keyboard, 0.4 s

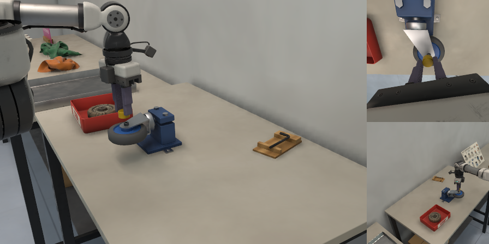R -163 336 899, 0 100 0, 69 0 -73, 26. Base. Camera 473, -1 39 92, 100 4 0

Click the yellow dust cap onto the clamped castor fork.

> d2 f10 s2 x26
